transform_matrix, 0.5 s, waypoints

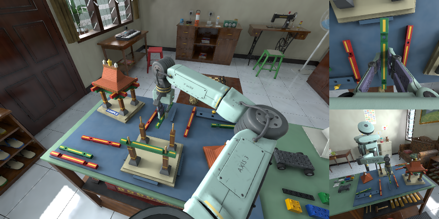R 737 -28 95, 0 0 -100, 44 90 1, 15. Base. Camera 240 -5 567, 75 -4 -66, -6 -100 0
matrix: -0.897 0.443 0.003 0.737 0.443 0.897 0.004 -0.028 -0.001 0.005 -1.000 0.095; gripper: 0.015
base: 0.000 0.000 0.000

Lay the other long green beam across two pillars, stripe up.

matrix: -0.502 0.865 -0.004 0.693 0.865 0.502 0.006 0.015 0.007 0.000 -1.000 0.182; gripper: 0.000
